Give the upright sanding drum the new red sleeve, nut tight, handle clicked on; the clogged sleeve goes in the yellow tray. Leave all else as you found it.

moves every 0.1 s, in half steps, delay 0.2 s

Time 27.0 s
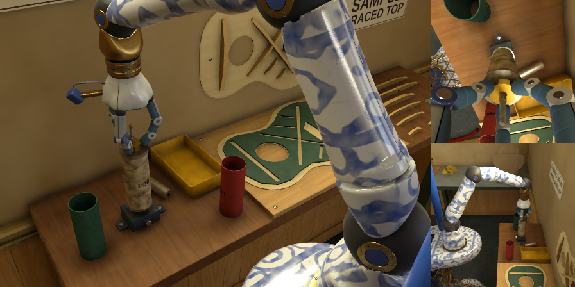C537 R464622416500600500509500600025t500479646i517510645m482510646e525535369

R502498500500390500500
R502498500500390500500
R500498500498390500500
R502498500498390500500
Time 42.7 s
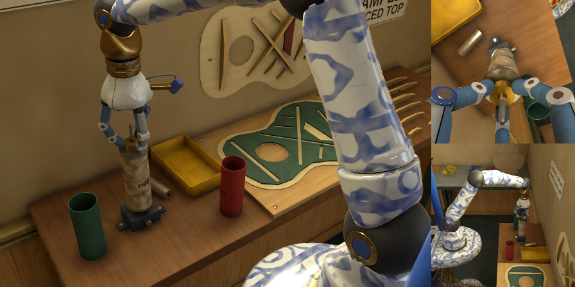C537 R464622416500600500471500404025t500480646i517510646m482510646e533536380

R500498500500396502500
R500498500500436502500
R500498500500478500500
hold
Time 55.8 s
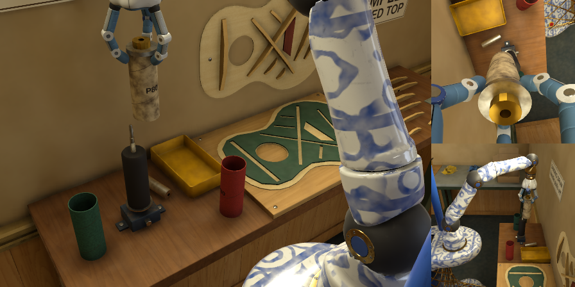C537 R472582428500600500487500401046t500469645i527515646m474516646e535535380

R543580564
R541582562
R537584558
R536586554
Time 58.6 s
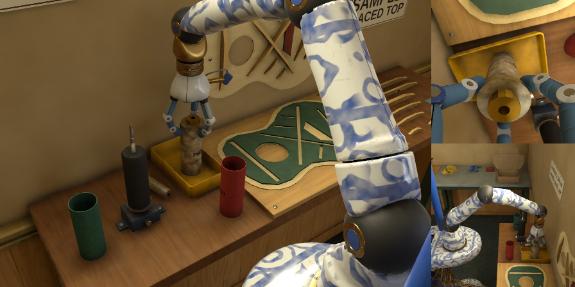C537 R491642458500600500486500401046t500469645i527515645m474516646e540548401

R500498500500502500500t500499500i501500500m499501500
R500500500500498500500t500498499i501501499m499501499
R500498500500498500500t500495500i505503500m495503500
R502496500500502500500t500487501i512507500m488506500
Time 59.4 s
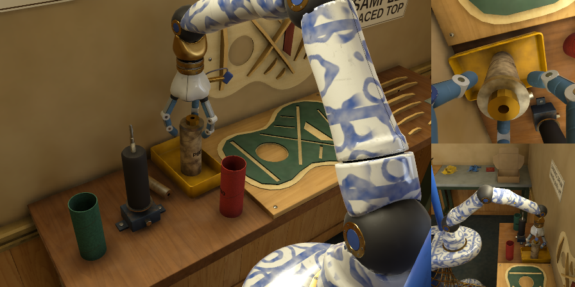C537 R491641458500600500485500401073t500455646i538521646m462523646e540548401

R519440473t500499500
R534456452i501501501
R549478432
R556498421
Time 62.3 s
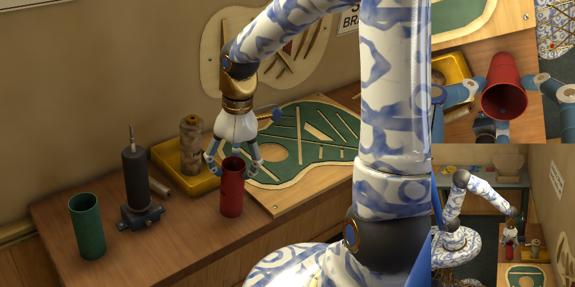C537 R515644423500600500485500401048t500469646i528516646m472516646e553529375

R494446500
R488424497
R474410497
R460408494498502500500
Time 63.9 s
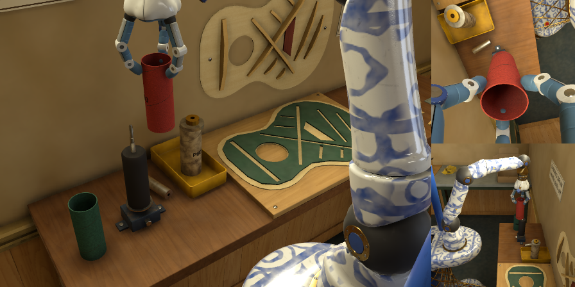C537 R476580418501600501481501402048t500469646i528516646m472516646e544529371

R456498494500502502500
R478516497500502500500
R494514500
R498506500
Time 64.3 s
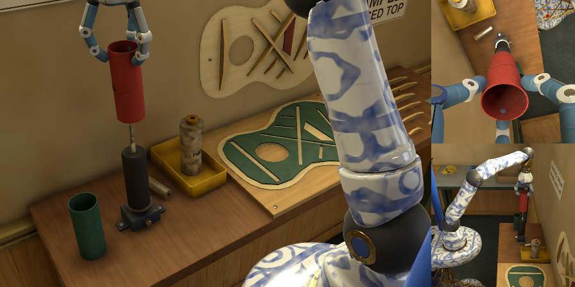C537 R465576416500600500479500402048t500469646i528516646m472516646e533534378

hold
R500500500m522491491
hold
hold
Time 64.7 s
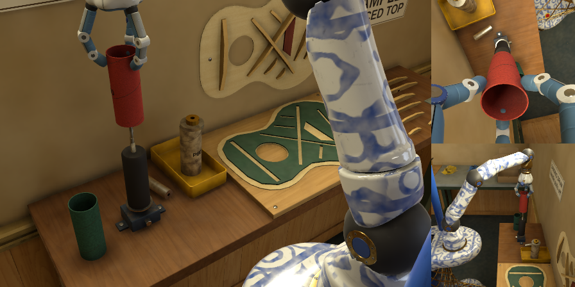C537 R464578416500600500479500402048t500469646i528516646m472516646e533535378

hold
R500500502
hold
hold
hold
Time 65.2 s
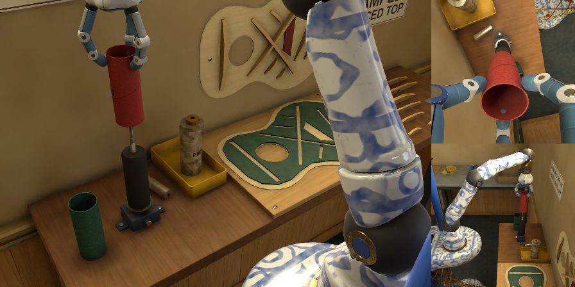C537 R464578416500600500479500402048t500470646i528516646m472516646e533535378

R500514498
R500528498
R502542498
R502550498
R502556500
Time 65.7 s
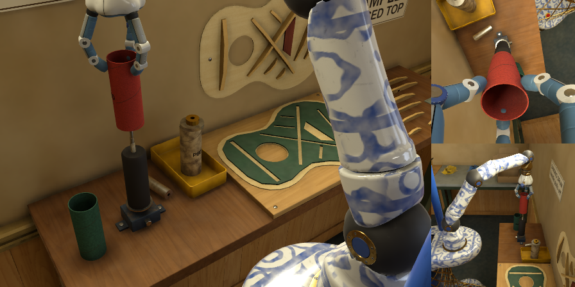C537 R464581416500600500479500402048t500470646i528516646m472516646e533534378

R500556500
R500556500
R502560500t500514495i477490490m522490490
R502574502
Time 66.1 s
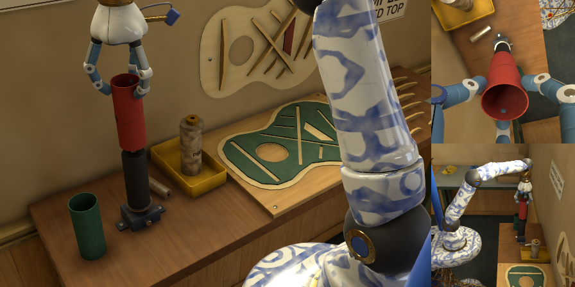C537 R464593416501600500479500402048t500470646i528516646m472516646e535534378

R502588504
R504598504
R504598502
R502586500
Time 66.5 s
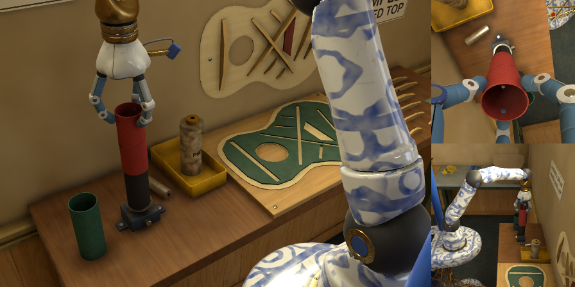C537 R464609416501600500479500402048t500470646i528516646m472516646e535535379

R502568500
R502544500
R502522500m523491491
hold
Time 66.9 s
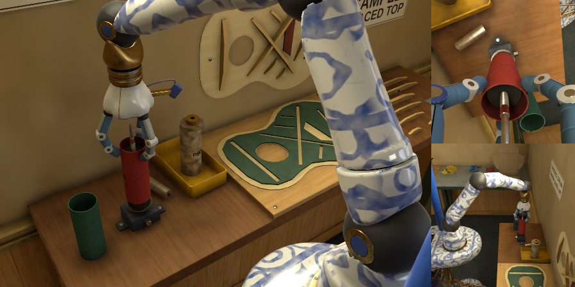C537 R464628417500600500479500402048t500470646i527517646m471516646e533538383

R502500500
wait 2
Rt500507498i489495497m512496497
R502500500500498500500t500501500i499500500m501500500
R502500500500500500500t500499500i501500500m499500500
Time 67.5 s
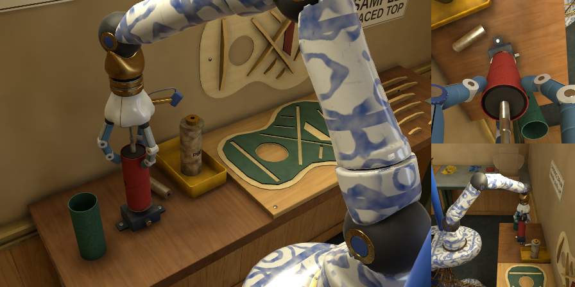C537 R464631417500600500479500402048t500470646i527517646m471516646e532538384

R502498500t500498500i501500500m499501500
R500486500t500498500i502501500m499501500
R502474502t500497500i502501500m499501500
R507460512500502500500t500491500i508504500m493504500
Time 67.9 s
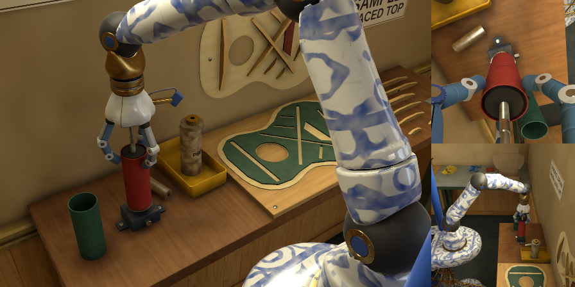C537 R465631417500600500479500402053t500468646i529518646m468518646e532538384

R517454527500504500500t500486500i511506500m487508500
R534468552500508500500i510505500m487508500
R547486572500510500500m494504500
R552500585500512500500m501500500
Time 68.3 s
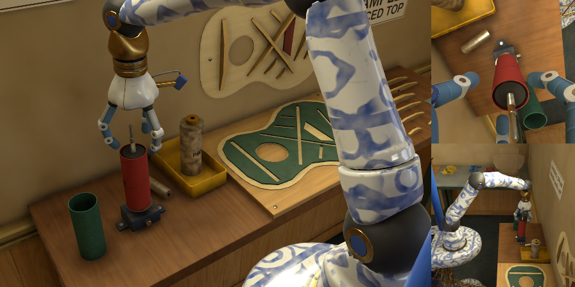C537 R467622421500600500477500403073t500457646i537522647m459523646e534537383

R556508589500512500500
R556512589500512500500
R556516587500512498500
R552520583502510498500
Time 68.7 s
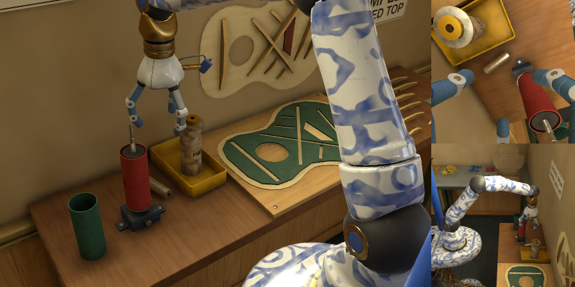C537 R479623439500600500468500405080t500453646i541524646m457525646e538538388

R545524572502510500500
R532522550502510500500
R519518529
R508510510502502500500
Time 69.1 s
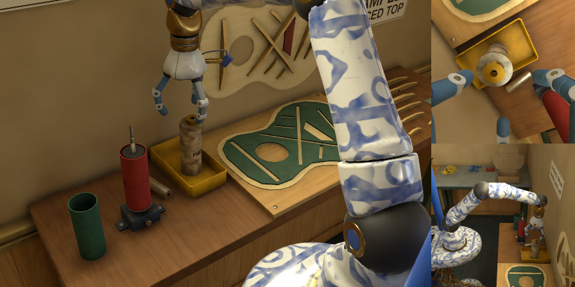C537 R489627456500600499460500408080t500453646i541524646m458524646e541543396

R502504502
hold
hold
hold
hold
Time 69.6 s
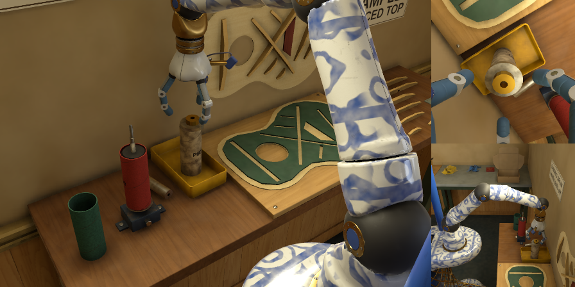C537 R491629458500600500459500409080t500453646i541524646m458524646e541545398

hold
R500500498
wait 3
R502514500t500505500i495497500m505497500
R504530500t500511500i490494500m510494500
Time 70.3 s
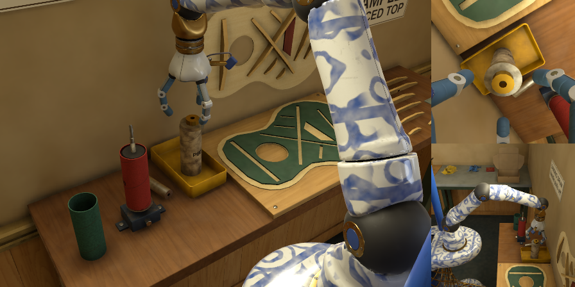C537 R491629458500600500459500409080t500453646i541524646m458524646e541545398

R504538500t500512500i490494500m510494500
R502536498t500511500i490494500m510494500
R500522500t500511500i490494500m510494500
Rt500511500i490494500m510494500
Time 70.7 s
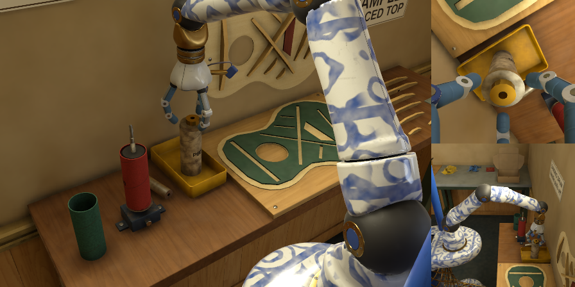C537 R491636458500600500459500409059t500463646i532519647m467519646e541546400

R500500500t500502499i495497498m504498498
Rt500509496i485491493m515491494
Rt500517492i475486487m525485487
Rt500520492i474486487m527485487
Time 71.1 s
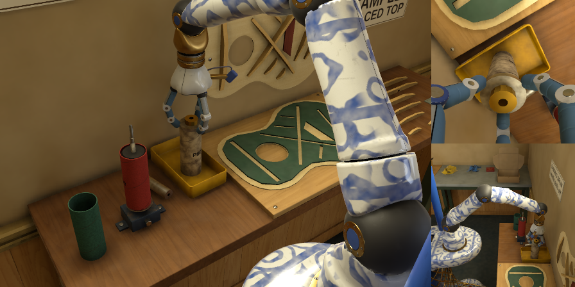C537 R491638458500600500459500409050t500468647i528516647m470517647e541547400

hold
R500498500
R500490500
R498480498i475488488m527485487
R494464490500496500500
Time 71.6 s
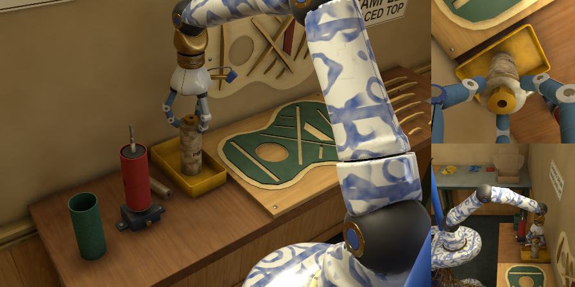C537 R491638458500600500459500409048t500469646i527515646m471516646e541547400

R487450477500488500500
R474440459500474500500
R463434442498460500500
R453434430498452500500
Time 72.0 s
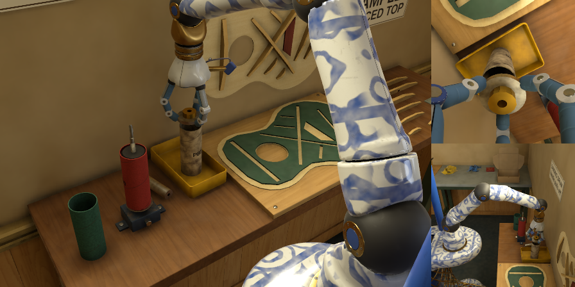C537 R490631456500600500463500407048t500469646i527515646m471516646e541544397

R451438428500452500500
R450440424500450500500
R450444422498450500500
R450450422498450500500
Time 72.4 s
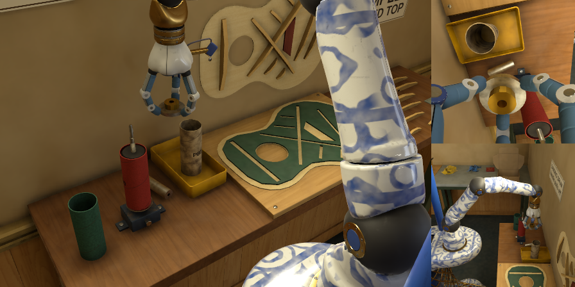C537 R480617441500600501495501400048t500469646i527515646m471516646e541538389

R450460424498450500500
R455476432500450500500
R465492444500454502500
R480506467498464502500i474489488m527484487
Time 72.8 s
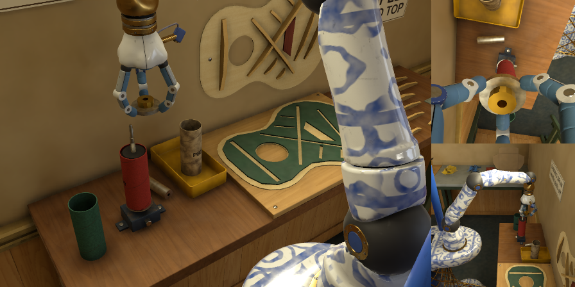C537 R470606424501600500533500406048t500469646i527515646m471516646e539535383

R491514486498476500500
R496512496
hold
hold
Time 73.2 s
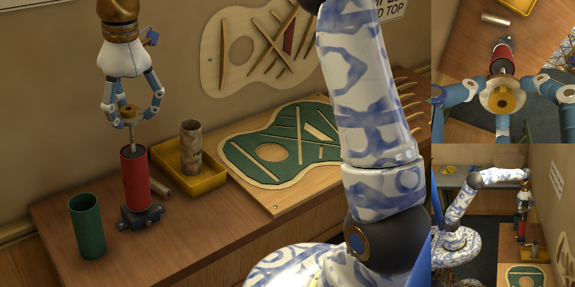C537 R464607416500600500557500418048t500469646i527516646m470516646e537535382

hold
R502506502
R504516504
R504524502
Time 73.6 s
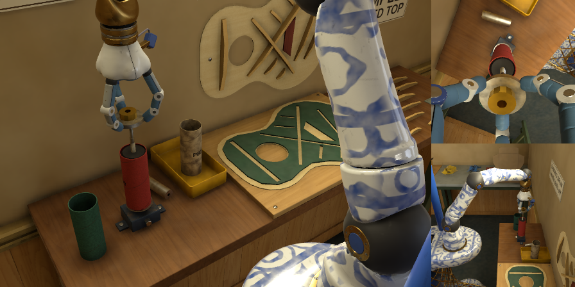C537 R464607416500600500558500419048t500469646i526516646m470516646e537535382

R502530502
R500532500
R500530500
R500522500
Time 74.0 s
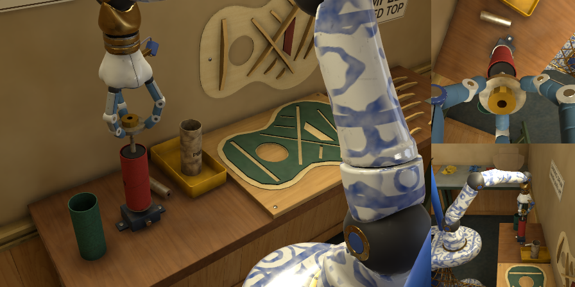C537 R465612416500600500558500419048t500469646i526516646m470516646e537536383

R500514500i475488489m528486487
R500506500
hold
hold
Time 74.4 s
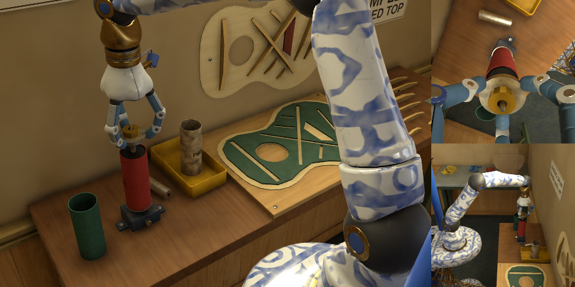C537 R464618417500600500558500419048t500469646i526516646m470516646e536537385

R500502500
R500506500
R502506500
R502508498
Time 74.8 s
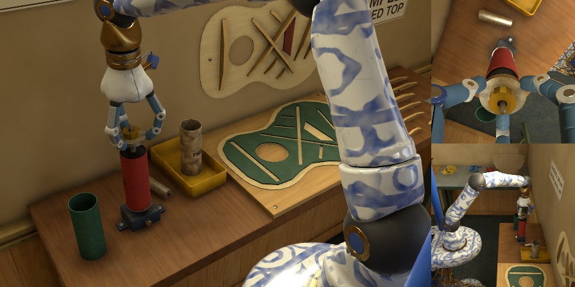C537 R464619417500600500558500419048t500469646i527516646m471516646e536537385

R500512498
R500514500
R500520500
R500524500
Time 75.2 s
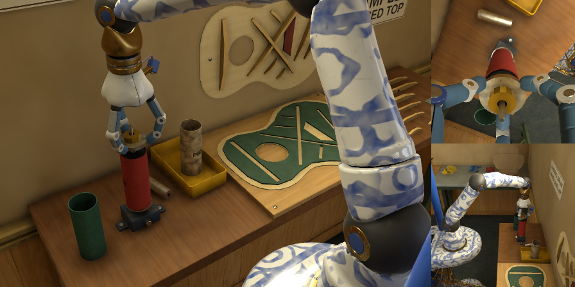C537 R464621416500600500558500419048t500469646i527516646m471516646e536537385

R500520500
R500512500
hold
hold
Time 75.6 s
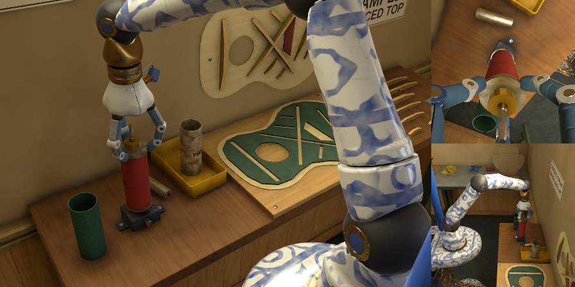C537 R464626417500600500558500418048t500469646i527516646m471516646e535538386

R500500500500498500500t500515494i479491491m523488490
Rt500506498i492496497m509495497
Rt500499500i501500500m500500501
R500496500t500499500i501500500m499500500
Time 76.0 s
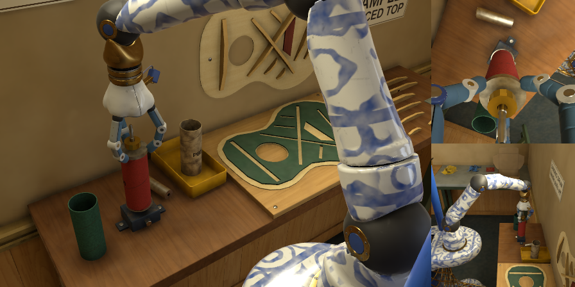C537 R464626417500600500559500419048t500469645i527516646m470517646e535538387

R500490500t500499500i501500500m499500500
R500484498
R500480498
R498480498
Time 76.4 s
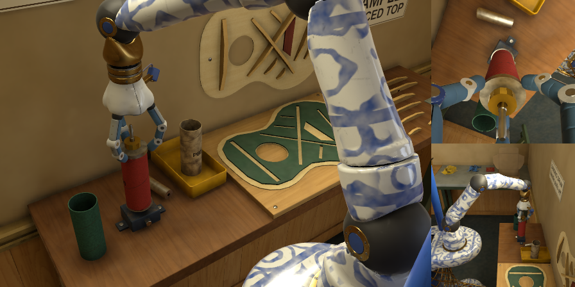C537 R464625416500600500559500419052t500467646i529516646m468518647e536538386

R498488498t500499500i501501500m501500500
hold
Rt500498501i502501500
Rt500498501
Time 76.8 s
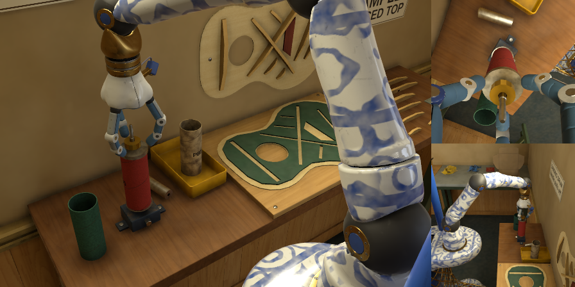C537 R464621416500600500559500419053t500467646i529517646m469517646e536537385

Rt500501501i498499501m502499501
Rt500507500i493496500m507496500
Rt500512500i490494500m511494500
Rt500512500i489494500m511494500
Rt500512500i490494500m511494500
Rt500502499i497499499m503498499
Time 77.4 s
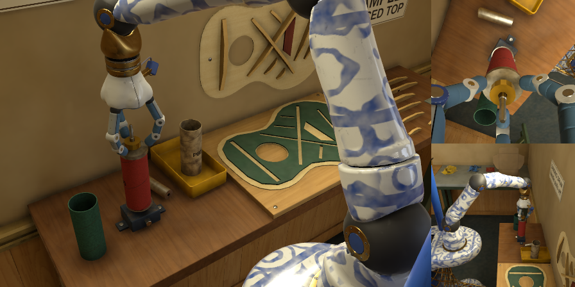C537 R464621416500600500559500419042t500472647i525514646m475514647e536537385

Rt500505497i495497496m506497496
Rt500509494i489494493m512493492
R502500500500502500500t500513494i486492492m515491491
R502500500i486492493
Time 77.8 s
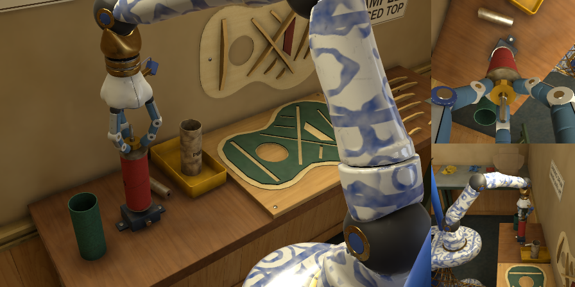C537 R464621416500600500559500419028t500478647i519511646m481511646e536538385

R502500500500510500500m514492493
R502500500500548500500
R502500500500586500500
R502500500500606500500
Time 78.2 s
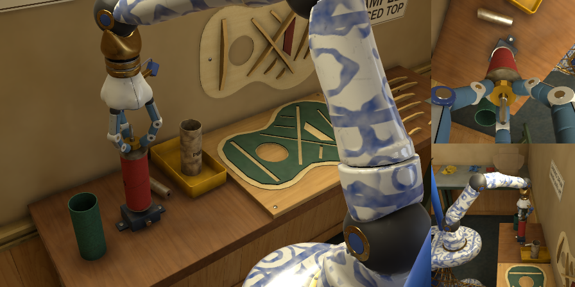C537 R464622416500600500556500417025t500479645i518510645m482510645e536537385

R502500500500612498500
R502500500500612498500
R502500500500610498500
R502500500500612500500
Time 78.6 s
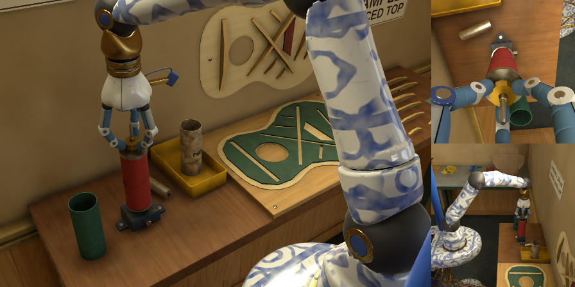C537 R464622416500600500486500401025t500479645i517510645m482510645e534536382

R502500500500612500500
R502500498500610498500
R502500498500610498500
R502500500500612500500
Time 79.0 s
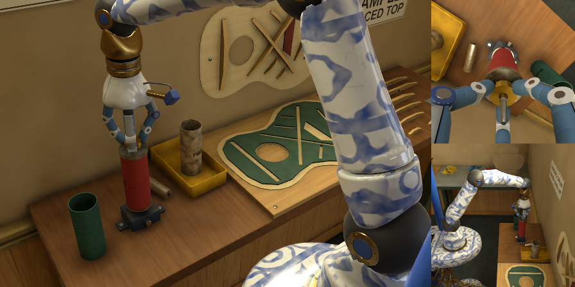C537 R464622416500600500417500445025t500479645i517511645m482510645e531535378

R502500500500612500500i487491493
R500500500500610498500
R500500500500612498500
R502500498500610500500
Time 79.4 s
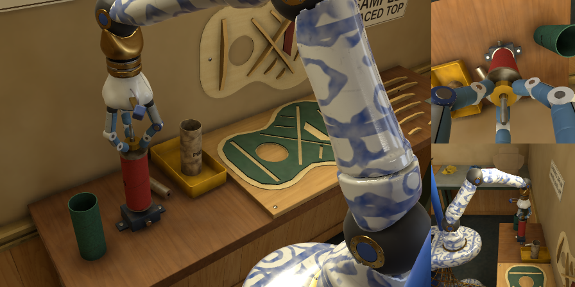C537 R464622416500600500403500524025t500480645i518511645m482510645e529535375

R502500498502610500500
R500500500500612498500
R500500500500610500500
R500500500500612500500
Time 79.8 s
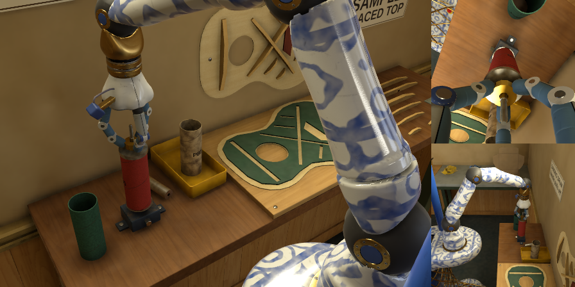C537 R464622416500600500453500588025t500479645i518510645m483510645e527534371

R500500500500610500500
R500500500500610500500
R500500500502612498500
R500500500502612498500
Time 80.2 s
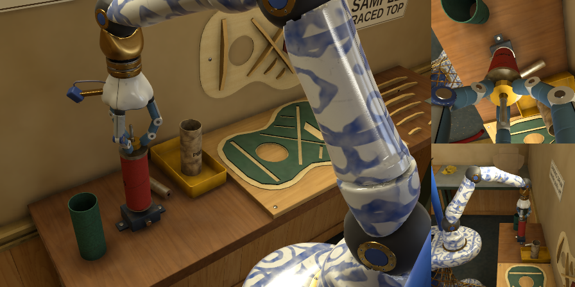C537 R464622416500600499534501594025t500479645i518510645m483510645e525535368

R500500502500612500500
R502500502500612500500
R502500502500612500500
R502500502502610500500
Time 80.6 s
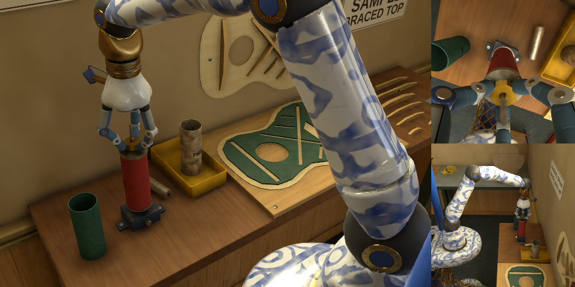C537 R464622416500600500593500538025t500479646i518510645m483510645e523535365

R502500502500602498500
R502500502500564498500
R502500502500524500500
hold
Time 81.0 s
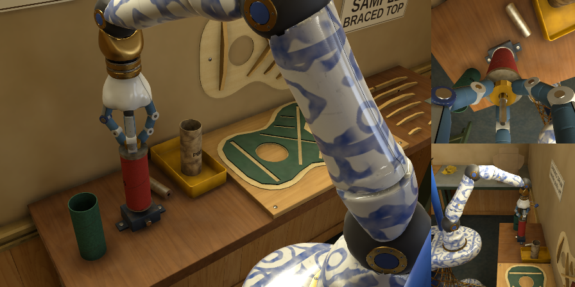C537 R464622416500600500591500459025t500479646i518510645m482510645e520535362

hold
R502498502500496500500t500506498i493496497m507496497
R502498502500486500500t500499500i499500500m501500500
R502498502500450500500i501500500m499500500
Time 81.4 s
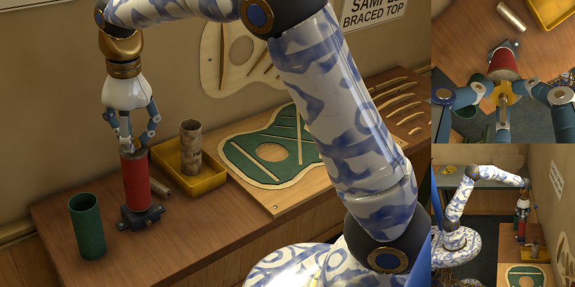C537 R464622416500600500586500449025t500479646i518510645m482510645e520535362

R502498500500414500500t500499500i502500500m499501500
R502498500500396500500t500498500i503500500
R500500500500390500500t500497500i503501500m499502499
R500500500500390500500
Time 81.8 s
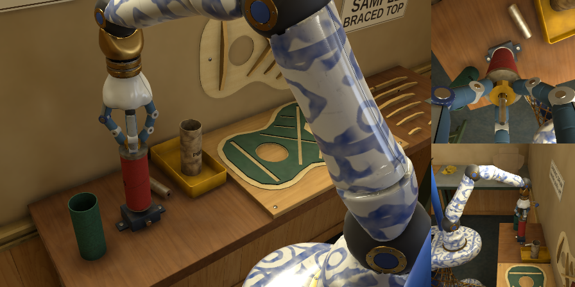C537 R464622416500600500598500482029t500477646i519511645m479510646e521535363

R500500500500388500500i501501500
R500500500500390500500t500499500i501501501m498502501
R500500500500390500500t500499500i502502501m498502501
R500498500498388500500t500498500m498502501
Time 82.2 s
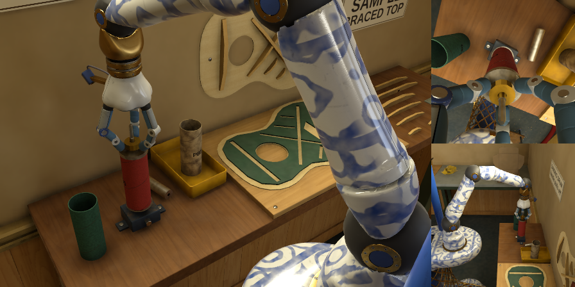C537 R464622416500600500579500561034t500474646i522512645m479512645e523535366

R500498500498388500500
R500500500500388500500i501501500
R500500500500390502500
R500500500498390500500
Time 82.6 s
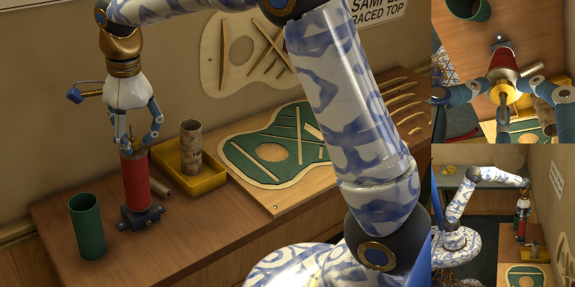C537 R464622416500600500508500600038t500473646i523513646m477513646e526535369

R500500500498390500500m499500500
R500500500500388500500
R502500500500390500500
R500500498498390500500
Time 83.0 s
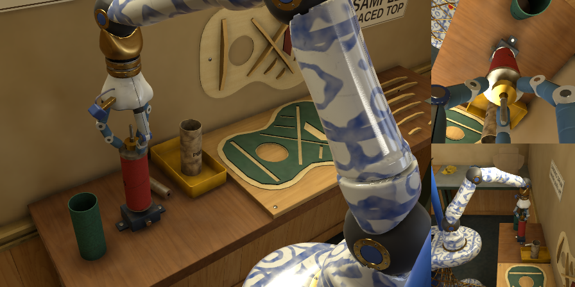C537 R464622416500600500431500573039t500472646i524514646m476514646e528535372

R500500500498388500500
R500500500500390502500
R500498500500390502500
R500498500500388500500
